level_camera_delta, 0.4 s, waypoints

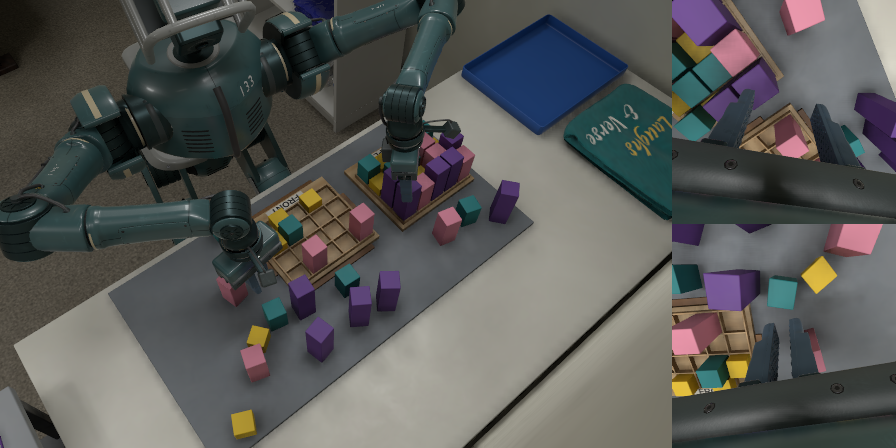R -133 917 446, 11 99 -6, -68 3 -73, 13. L 151 902 660, 15 99 -9, -16 -6 -98, 57. Base. Camera 1075, 1 85 53, 100 -1 0

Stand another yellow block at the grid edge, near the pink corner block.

R486536468479469465535 L500500500 B500500500
